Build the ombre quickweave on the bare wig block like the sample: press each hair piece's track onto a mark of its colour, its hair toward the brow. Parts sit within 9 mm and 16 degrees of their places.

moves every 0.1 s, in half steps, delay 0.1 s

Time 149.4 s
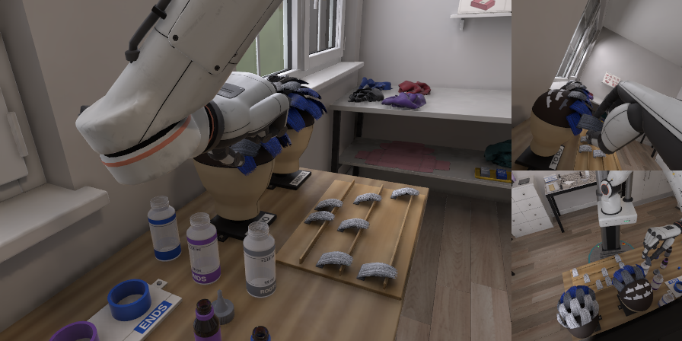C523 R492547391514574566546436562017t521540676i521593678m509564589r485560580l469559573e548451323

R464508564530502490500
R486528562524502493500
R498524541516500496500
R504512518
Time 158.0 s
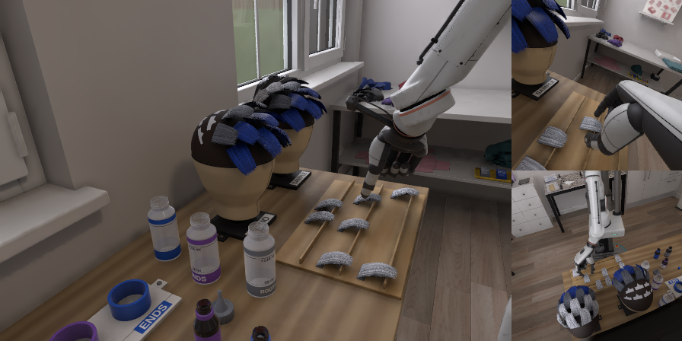C523 R565596444474596514548500588026t521533677i522600678m509562605r486557593l469555585e609450360

R506498500500502500500
R504500499
hold
hold
hold
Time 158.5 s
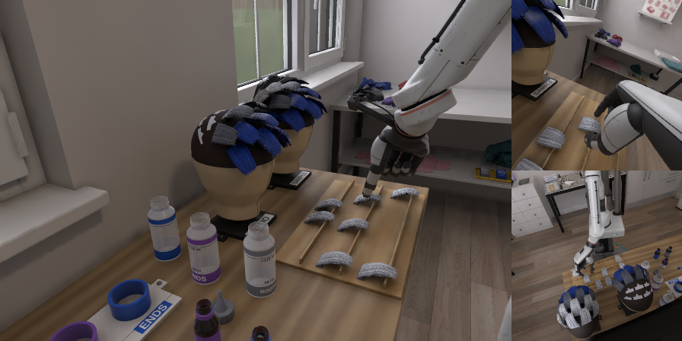C523 R566596444474596514548500587026t521533677i522600678m509562605r486557593l469555585e609450360

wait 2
R506514509501500501500
R508530517503500503500
R507538513
R503534506t500504500i500498500
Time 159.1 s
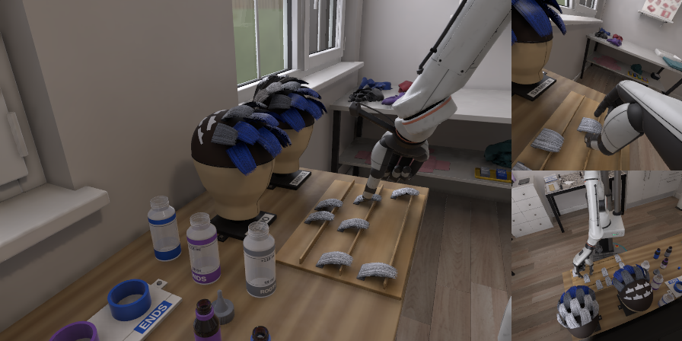C523 R567600447473595515548500588026t521533677i522600678m509562605r486557593l469555585e607452364

R501524501t500506500i500492500
R501512499t500506500i500490500
R501502499t500505500i500495500
Rt500503499i500498499
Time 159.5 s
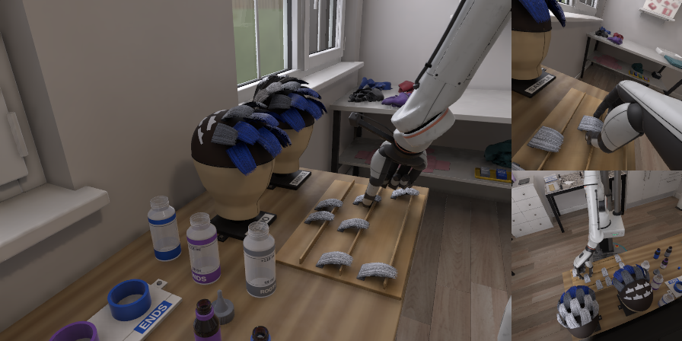C523 R567605447473595515548500587018t521538677i522594679m509562605r486557593l469555585e603454368

Rt501508498i501493498m500500497r500500498l501500498
R501496499t501513497i502487497m500499495r500500496l501501496
R501472499t501514496i502486496m500500495r500500496l501501496
R500444500t501514496m500500495r500500496l501501496
R497422500m500500495r500500496l501501497
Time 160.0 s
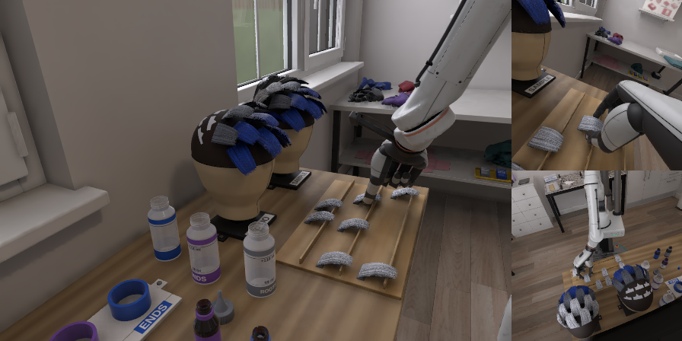C523 R568604447473595515549500587016t522540677i522593678m509561602r486557590l470556582e605453366

R489412500t501514497i501487497m500500496r500501496l501501497
R477404503m500500496r500501496l500501497
R469406503m500500496r500501496l500501497
R456408504497500500500m500500496r499501496l500501497
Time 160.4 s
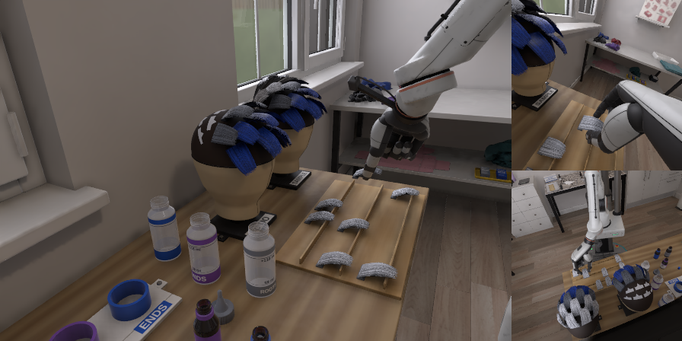C523 R565584447473595516549500587016t521540676i522594678m509562595r486558585l470558577e615448353

R450416507494500500500m500501496r499501497l500501497
R448424510487500501500
R448434510480500500500i502486497m500502498r500502498l500501498
R443442511476498501500
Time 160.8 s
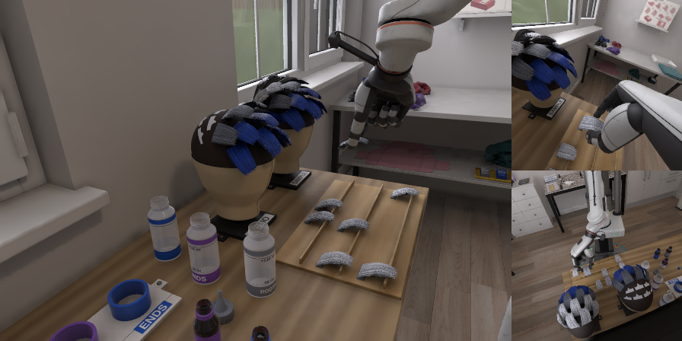C523 R555565449473595512549503587016t521540676i522594678m509563590r486558581l469559573e620447347

R436442513475498503500
R435444514477500503500
R433450513477500503500
R434454510477498503500
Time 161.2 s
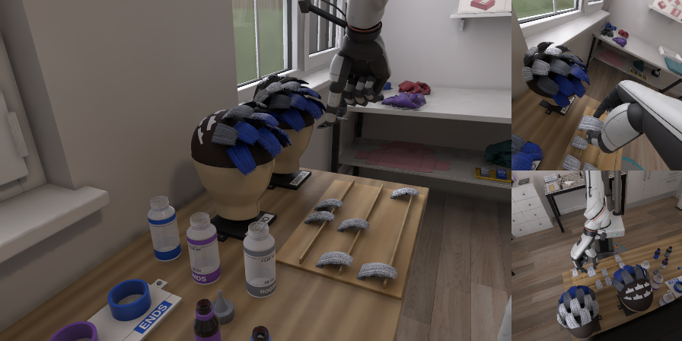C523 R541553450472596496550518585017t521540676i522594678m509564589r486560580l469560572e614448353

R436460510477498503500
R438464511480500503500
R438468511480500503500
R439472507482500504500
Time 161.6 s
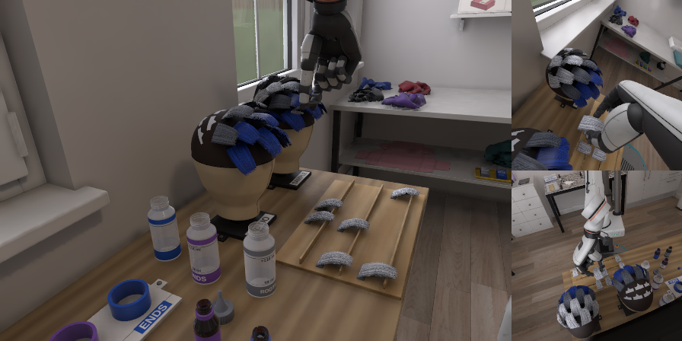C523 R527544451472594480549532581017t521540676i522594678m509564589r486560580l469560572e604452362

R441474505482500504500
R443476505483500503500
R443480505483500503500
R445484504483500503500
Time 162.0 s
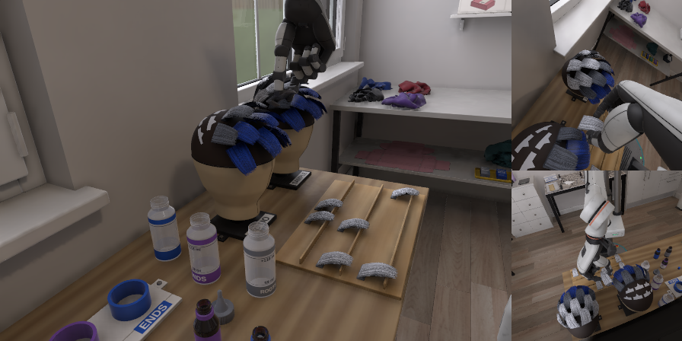C523 R513538452471590467549543576017t521540676i522594678m509564589r486560580l469560572e594459372

R448488501486500503500
R451492498486500503500
R451498496486500503500
R459512487486500503500
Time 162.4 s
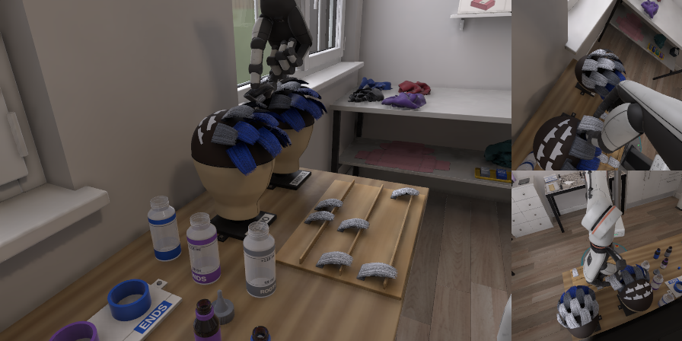C523 R501535452470585457549552570017t521540676i522594678m509564589r486560580l469560572e583468382

R469522480489500503500
R484516484493500504500
R497506492497500503500
hold
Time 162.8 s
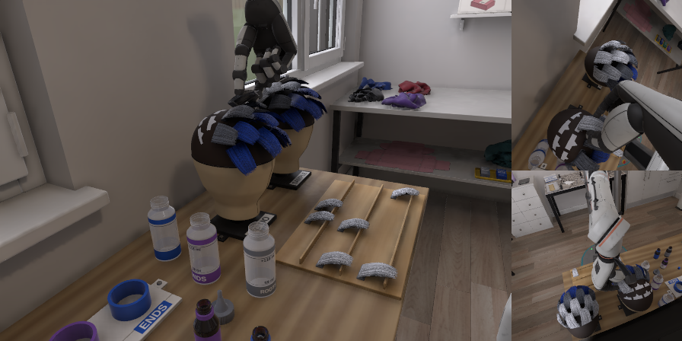C523 R493539448469581450548558565017t521540676i522594678m509564589r486560580l469560572e577475385

hold
hold
R501500499
hold
hold
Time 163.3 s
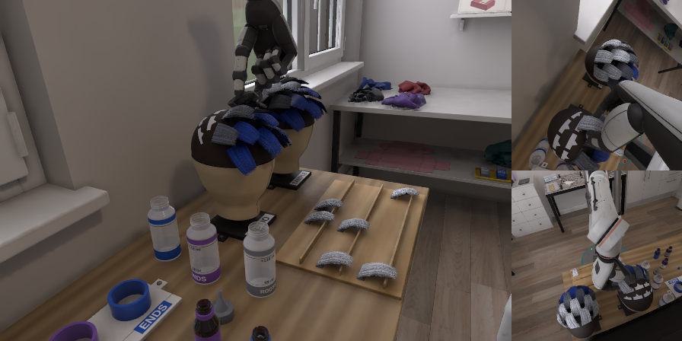C523 R493539448469581450548559565017t521540676i522594678m509564589r486560580l469560572e578474385

hold
hold
hold
R504496499
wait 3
R499504501497498494500
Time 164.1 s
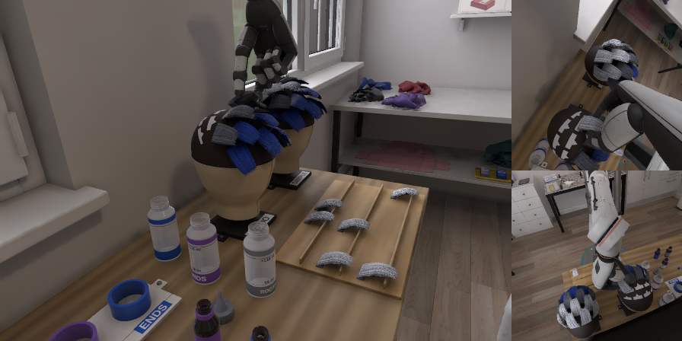C523 R494539448469581450548559565017t521540676i522594678m509564589r486560580l469560572e578474385

R494508503494496491500
R494512500496496496500
R500506494
R501502493
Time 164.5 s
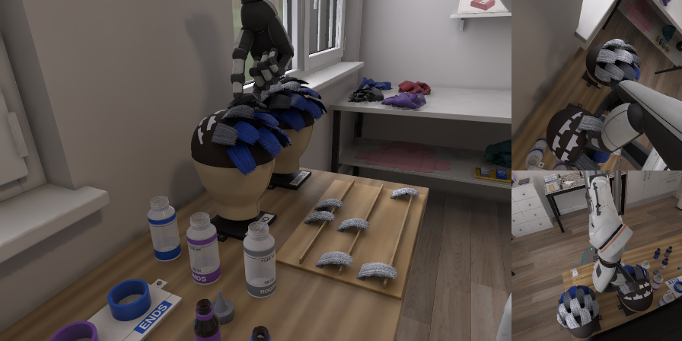C523 R493541448473581448549558565017t521540676i522594678m509564589r486560580l469560572e574479388

R501504496
R501506496
R503504494
hold
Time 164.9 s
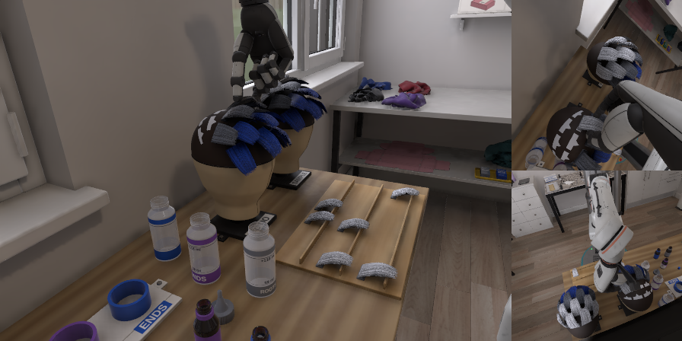C523 R492542447473581447549558565017t521540676i522594678m509564589r486560580l469560572e575478387

hold
R501502496
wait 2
Rt500507498i501493498
R501500496t500499500i500499500
R501498499i500501500
R503496500t500499500i500501500
R504486507t500498500i500502500
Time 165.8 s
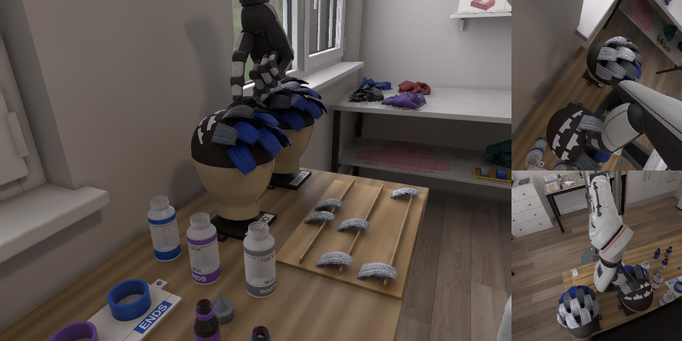C523 R493542447473581448549558565019t522539676i522595678m509564589r486560580l469560572e575478387

R510472518t500497500i500502500
R530456527507498499500t500498500
R551452528514498497500t500498500i500502500m500499506r500500504l501498504
R559464520516498496500t500497500i500502500m500499508r500498505l500498504
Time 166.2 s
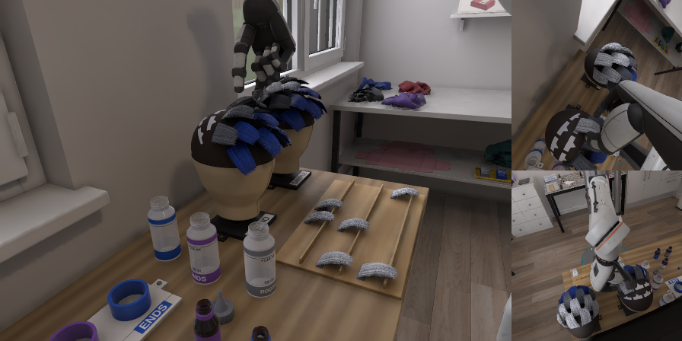C523 R495537451474582449549557566023t522536677i522597678m509564589r486560580l469560572e575479388

R558488513513500496500m500500508r500496506l501497508
R555504507511500497500m500500504r500498508l500499505
R557510503514498497500m500500503l500500504
R558514499514498497500m500500503r500501505l500500502
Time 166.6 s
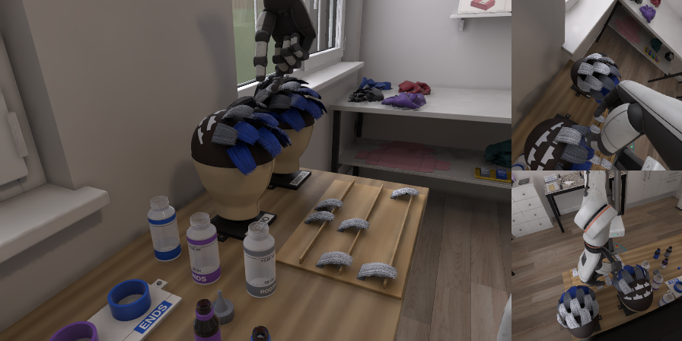C523 R506533455475587457549550571026t522534677i522600678m509563598r486557586l469556579e584468382

R557518497513500496500m500500503r500500503l500500502
R561522496514500494500m500500503l501500502
R562526495516498496500m500500503r500500501l501500502
R561528493516498496500m500500503l501499501
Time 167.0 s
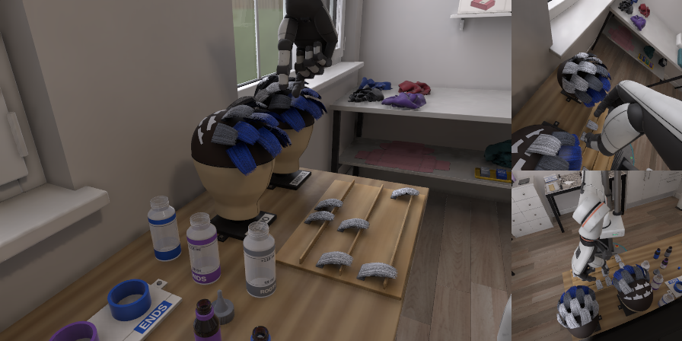C523 R518537456477591465549542576026t522533677i522600678m509563601r486557593l469557582e594459374

R562532492516500496500l500499501
R562534492517500494500m500499502l500499501
R566538490518500496500
R568540489518498496500
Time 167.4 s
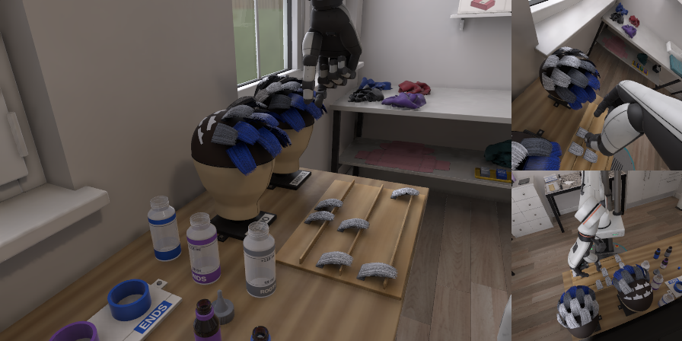C523 R534545455480595477549530582026t522533677i522600678m509562605r486557593l469556584e603453365

R571544489518498496500
R571548489520500494500
R569550487520500494500
R572552485520498494500
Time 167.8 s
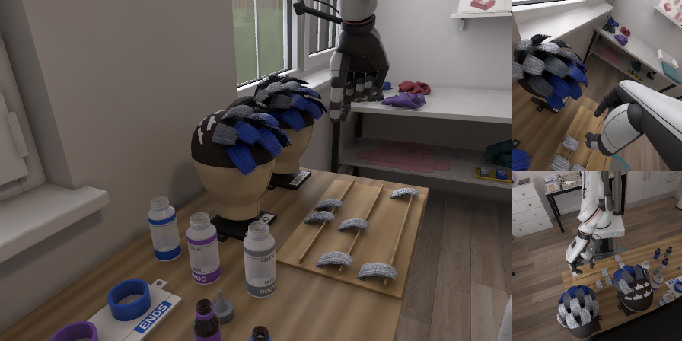C523 R547554454482598488549519585026t522533677i522600678m509561605r486557593l470555584e612449356

R574556486520500494500
R576560486517500494500
R581566488514500494500
R579566489
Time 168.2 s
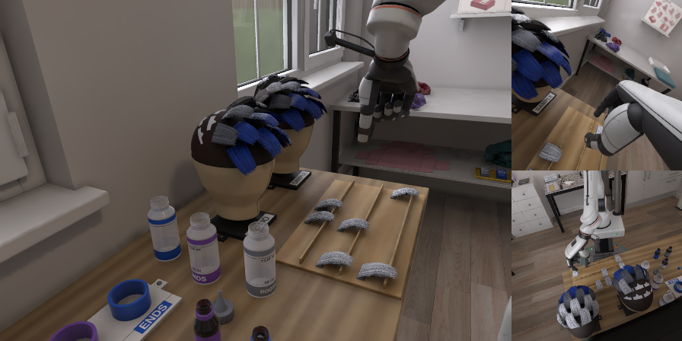C523 R565568452486599504548504588026t522533677i522600678m509561605r486557593l470555585e618448350

R578570490
R581572493
R575572493
R562566495
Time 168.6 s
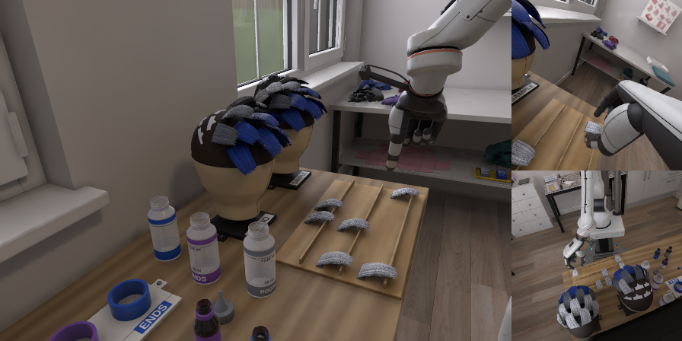C523 R582583450486599507548501588026t522533677i522600678m509561605r486557593l470555585e619448352

R542552500
R521532504
R503512506
hold
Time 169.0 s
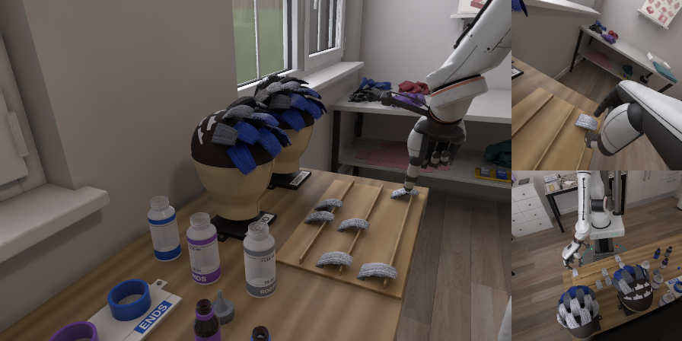C523 R592595449486599506548501588026t522533677i522600678m509561605r486557593l470555585e617449358

R500498503501500499500
hold
hold
hold
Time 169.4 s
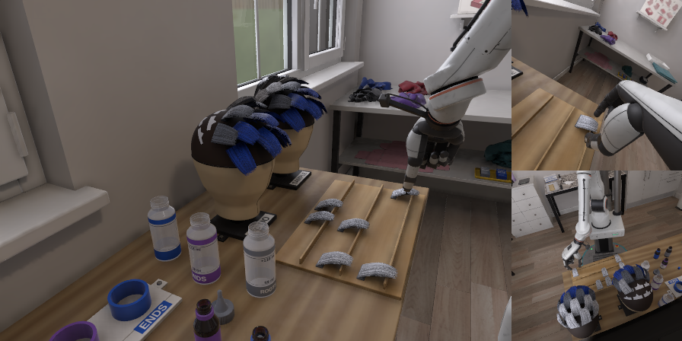C523 R592596450487599507548500588026t522533677i522600678m509561605r486557593l470555585e616449359

hold
R500500500
R499500501
hold
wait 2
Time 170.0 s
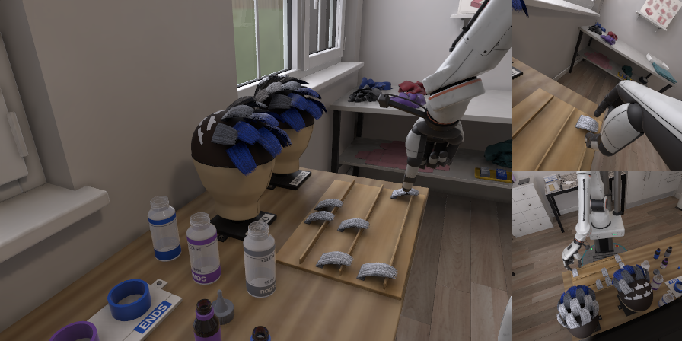C523 R591596450487599507548500588026t522533677i522600678m509561605r486557593l470555585e616449360

R503514508501500501500
R506530517503500503500
R506538514
R504536507t500502500i500496500
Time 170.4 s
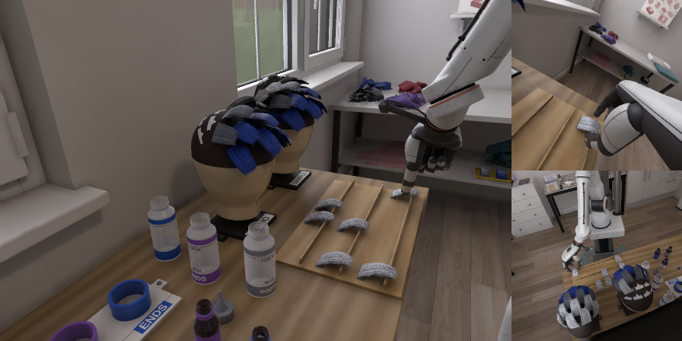C523 R592600452486599508548500588026t522533677i522600678m509561605r486557593l470555585e614450364

R500524503t500505500i500494500
R500510500i500494499
Rt500504500i500494499
Rt499499500i499499500
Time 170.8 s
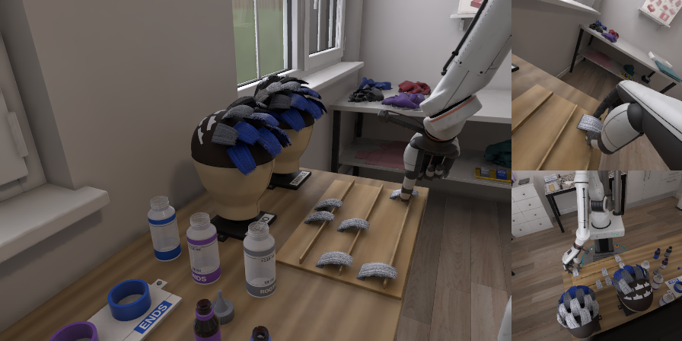C523 R592605453486599508548500588019t522537677i522594678m509561605r486557593l470555585e612453370

Rt500504499i500494499m500500499r500500499l501500499
R500496500t500510497i501489497m500500495r500500496l501501496
R500478500t501514497i502487497
R500454500t501513497i502488497m500500495r500500496l501501496
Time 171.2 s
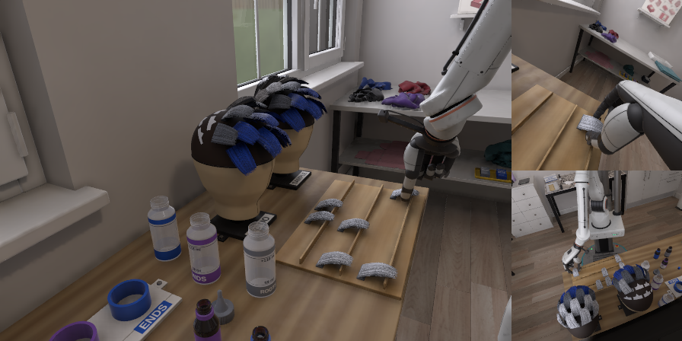C523 R592605453486599508548500588017t522538676i522593678m509561603r486557592l470556583e612453369

R496436496i502487497m500500495r500500496l501501497
R487424496r500500496l501501497
R472418494m500500496r499501496l500501497
R458414494t501513497m500500496r499501496l500500497
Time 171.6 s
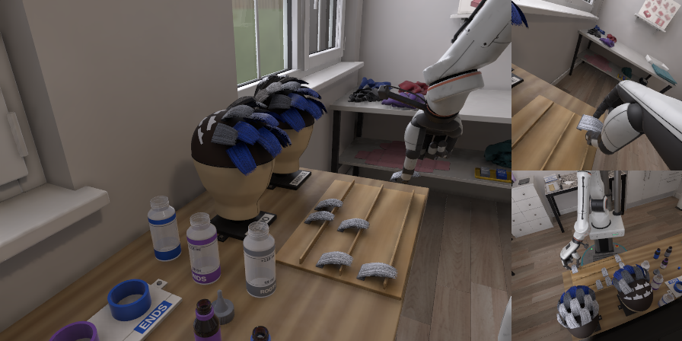C523 R590590453486599509548499587017t522539676i522592678m510562596r486557586l470557578e617449357

R446414491m500500496r500501496l500501497
R438418489497500500500m500501496r500501497l500501497
R429420488
R424422488m500502498r499502498l500501498
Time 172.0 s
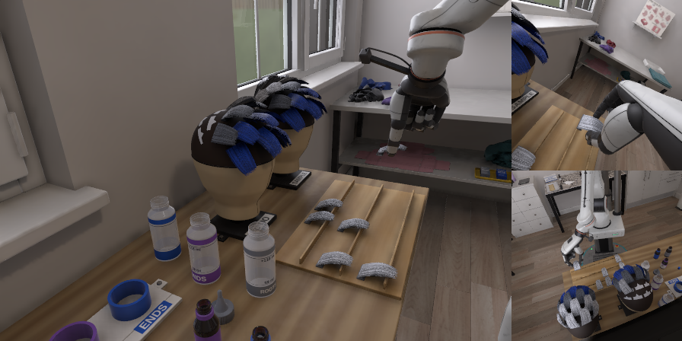C523 R578571450486599509549499587017t522539676i522592678m510562591r486558581l469559574e622447346

R422428490496500499500
R419430490496500496500
R415434488494498494500m500500499r500502499
R412434488494498494500
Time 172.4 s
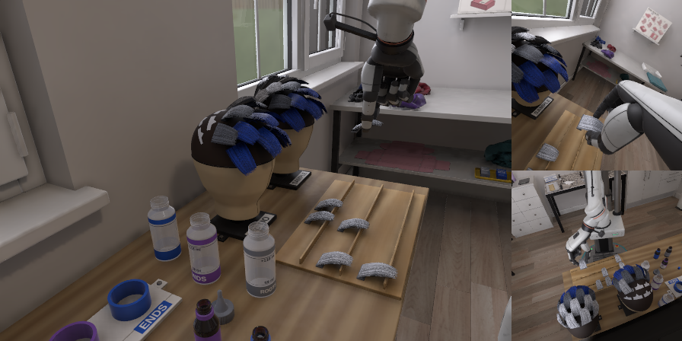C523 R561555448489599508549499587018t522539676i522592678m510564590r486560580l469560572e622447345

R412440488494500494500
R410440488496500496500
R410444488496500496500
R410446488496500496500
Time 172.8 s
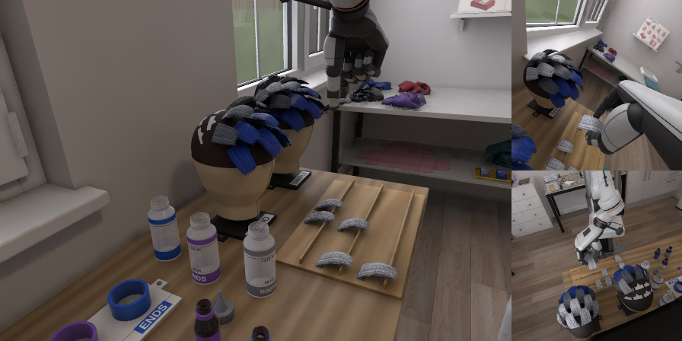C523 R541542445494600505549499587018t522539676i522592678m510564589r486561579l469560572e614448350

R412452488496498496500
R415456488496498496500
R419460487496500496500
R424466488496500496500
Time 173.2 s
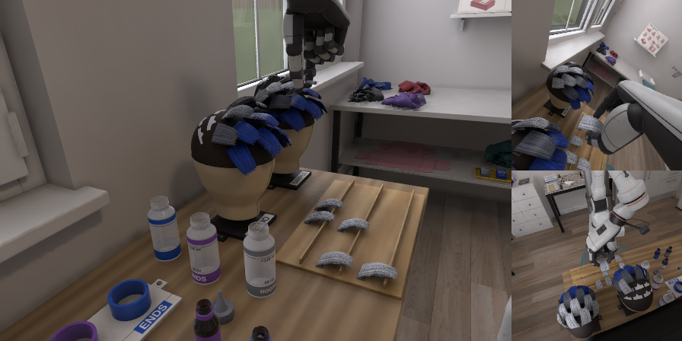C523 R522531442498600502549499587018t522539676i522592678m510564589r486561579l469560572e602451356

R426470488497500497500
R428472490497500497500
R431476490497500497500
R435482488497500497500
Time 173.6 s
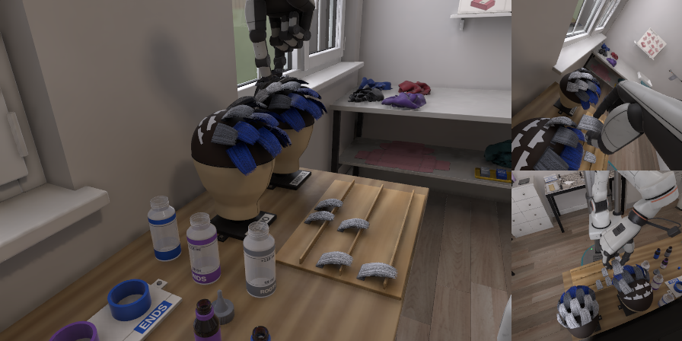C523 R508525439501600500549499587018t522539676i522592678m510564589r486561579l469560572e588457360

R438488489497500497500
R441494489
R441506489497500497500
R443520486
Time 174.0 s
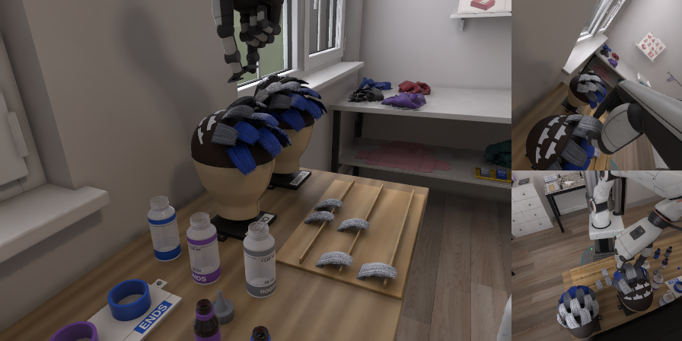C523 R492523436504600498549499587018t522539676i522592678m510564589r486561579l469560572e574466364

R460544486497498497500
R486556489
R500542494499500499500
R504516499
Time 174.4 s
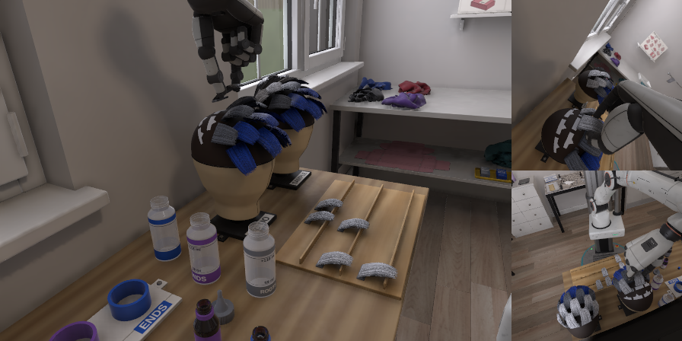C523 R485532433507600497548499588018t522539676i522592678m510564589r486561579l469560572e565474365

hold
hold
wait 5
R506498500
hold
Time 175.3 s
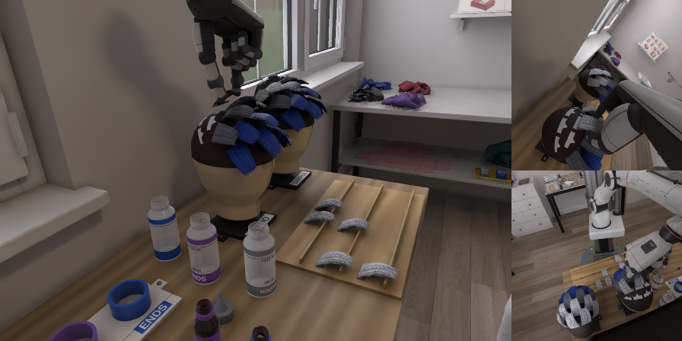C523 R485533433507600496548499588018t522539676i522592678m510564589r486561579l469560572e565474365

hold
hold
R497506506497500497500
R493512510494498494500
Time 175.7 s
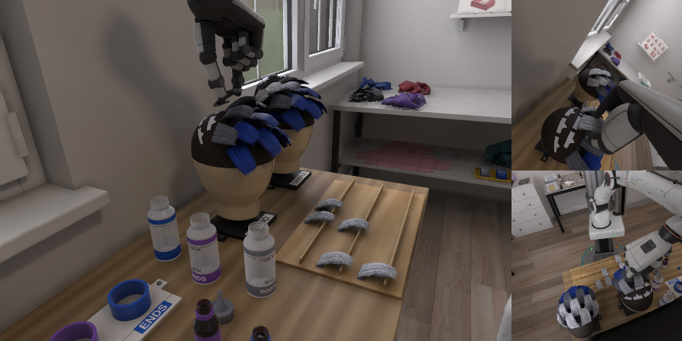C523 R485534433508600496548500588018t522539676i522592678m510564589r486561579l469560572e566474365

R494514508
R503508503
R506504500
R504504499
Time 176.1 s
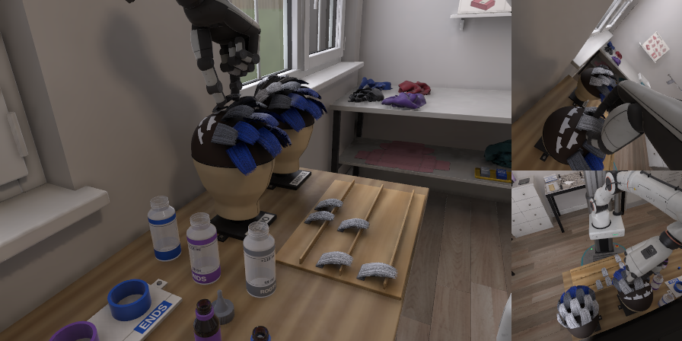C523 R484536434510599494548500588018t522539676i522592678m510564589r486561579l469560572e562478367

R504506499
R504504499
hold
R503504500
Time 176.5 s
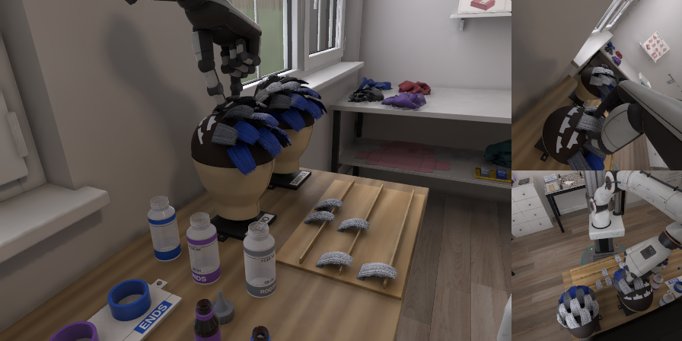C523 R484537434510599494548500588018t522539676i522592678m510564589r486561579l469560572e563477367

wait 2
R503502500t501507499i501494499
R503500500t500499500i500499500
R503498500i500501500
R503496500t500499500i500501500
R499480501t500499500i500502500
R500460503t500499500
R514440497503500503500
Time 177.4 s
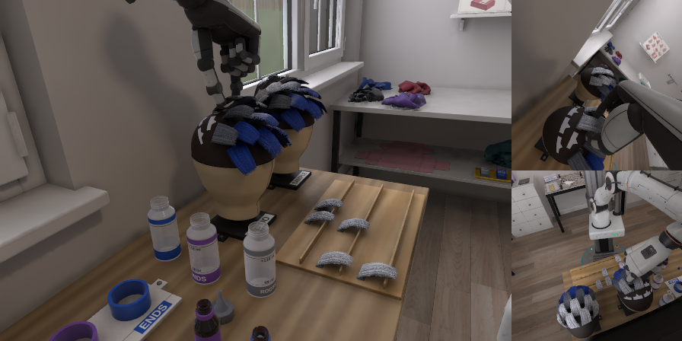C523 R484536434510599494548500588021t521536676i522595678m510564589r486561579l469560572e562478367

R534434489504500507500t500498500i500503500m500498507r500499502l500499502
R544452485504500507500t500498500i500504500m500497510r500497509l501497508
R545482486501500504500t500498500m499498510r500498506l501498505
R545504486503500503500m499500508r500499503l501498508
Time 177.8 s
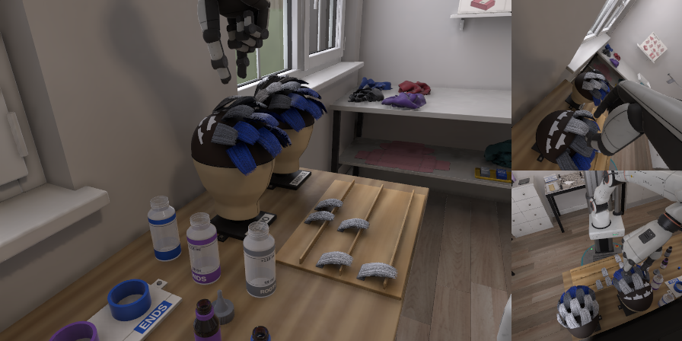C523 R488524433507600496548500588023t521535676i522597678m510562593r486560581l469559573e570470364

R547512485503500503500m499502505r500497505l501499506
R548518483501500504500m500500503
R550524485503500506500m500500503r500499504
R551528483503500506500i499500500m500500502r500501502l500500501
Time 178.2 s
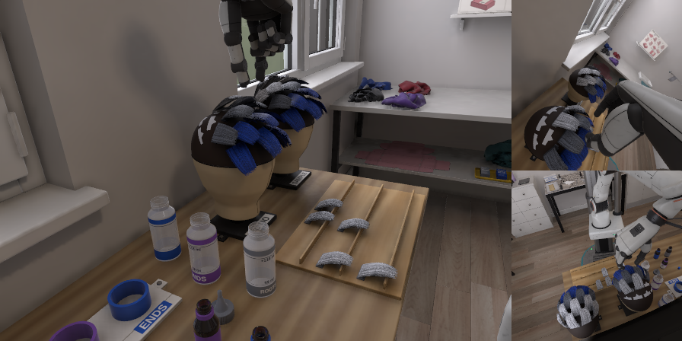C523 R498527429503600498547500588025t521534676i522600678m509562603r486556590l470556584e581460359

R552534482503500506500r500501502
R554540483504502504500r500501502
R555542482504502504500
R557546480503500506500
